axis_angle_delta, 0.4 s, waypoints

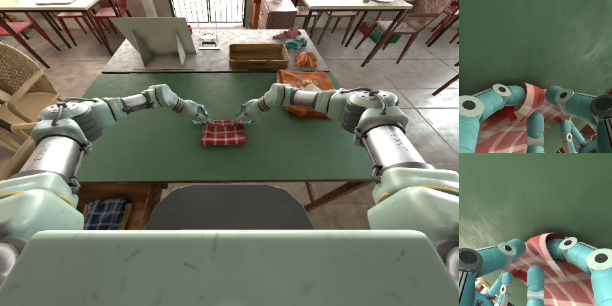R 637 -44 830, 20 63 -76, -95 -7 -31, 23, tips 0 -20 147, 17 10 146, -17 10 146. L 635 113 829, 21 -62 -75, 95 -6 31, 24, tips 0 20 146, 17 -10 146, -17 -10 147. Base. Head 0 58. Camera 96 0 1389, 53 0 -85, 0 -100 0

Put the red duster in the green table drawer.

right position: 0.0 0.5 0.1; gripper: 2.3; thumb: 0.0 0.1 -0.1; index: 0.0 0.0 0.0; middle: -0.1 0.0 0.0
left position: 0.1 0.0 0.3; gripper: 2.4; thumb: 0.0 0.1 0.0; index: 0.0 0.0 0.0; middle: 0.0 0.0 0.0
head: -0.2 -0.1
